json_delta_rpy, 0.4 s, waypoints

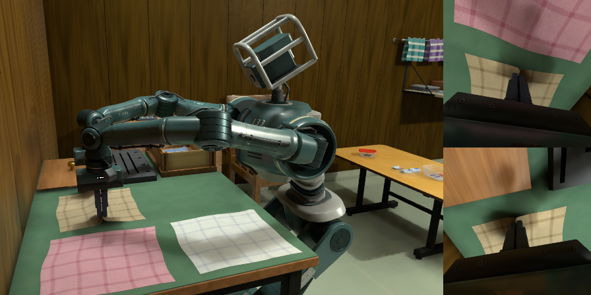R 609 -101 32, 0 -1 -100, -100 -6 0, 2. L 598 116 31, 0 -1 -100, 100 5 0, 2. Base. Camera 610 1062 458, -33 -91 -26, -94 34 2

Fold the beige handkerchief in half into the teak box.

{"right": {"position": {"x": 0.0, "y": 0.0, "z": 40.0}, "rotation": {"roll": 0.0, "pitch": 0.0, "yaw": -0.2}, "grip": 0.00}, "left": {"position": {"x": -9.4, "y": 3.4, "z": 40.0}, "rotation": {"roll": 0.3, "pitch": 0.3, "yaw": -0.1}, "grip": 0.00}, "base": {"forward": 0.5, "left": 0.6, "turn_left": 0.0}}
